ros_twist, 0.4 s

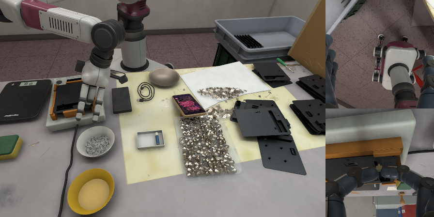R 340 -570 74, -30 -35 -89, 77 -64 -1, 3, tips 0 -12 129, 23 93 137, 0 9 131, -23 92 138. L 500 209 323, 0 0 -100, 0 -100 0, 126, tips 0 76 145, 23 -74 147, 0 -74 147, -23 -74 147. Camera 787 -798 489, -38 59 -72, 82 57 4

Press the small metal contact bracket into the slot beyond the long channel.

right_twist: {linear: {x: 0.001, y: 0.001, z: -0.005}, angular: {x: -0.10, y: 0.09, z: -0.01}}
right_gripper: {position: 0.000}
right_thumb: {thumb_x: 0.000, thumb_y: 0.000, thumb_z: 0.000}
right_index: {index_x: 0.000, index_y: 0.000, index_z: 0.000}
right_middle: {middle_x: 0.000, middle_y: 0.000, middle_z: 0.000}
right_ring: {ring_x: 0.000, ring_y: 0.000, ring_z: 0.000}
left_twist: {linear: {x: 0.000, y: 0.000, z: 0.000}, angular: {x: 0.00, y: 0.00, z: 0.00}}
left_gripper: {position: 0.126}
left_thumb: {thumb_x: 0.000, thumb_y: 0.000, thumb_z: 0.000}
left_index: {index_x: 0.000, index_y: 0.000, index_z: 0.000}
left_middle: {middle_x: 0.000, middle_y: 0.000, middle_z: 0.000}
left_ring: {ring_x: 0.000, ring_y: 0.000, ring_z: 0.000}
